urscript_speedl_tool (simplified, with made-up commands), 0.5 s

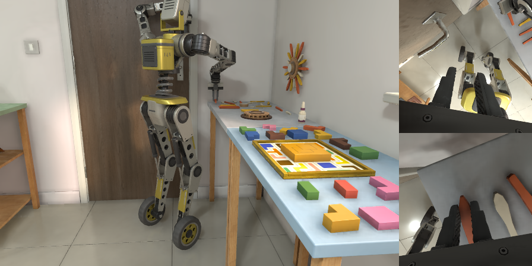R 118 286 2064, 1 99 10, 100 0 -4, 16. L -110 -155 2034, 0 100 0, 71 0 -70, 28. Base. Camera 1145, 0 26 97, 100 0 0

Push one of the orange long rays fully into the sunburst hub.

right: speedl(in_tool([-0.148, 0.107, -0.049, -0.02, -0.03, 0.45]), a=5)
right: rq_move(255)
left: speedl(in_tool([0.000, 0.000, 0.000, 0.00, 0.00, 0.00]), a=5)
left: rq_move(189)
set_base([0.000, 0.000, 0.000])
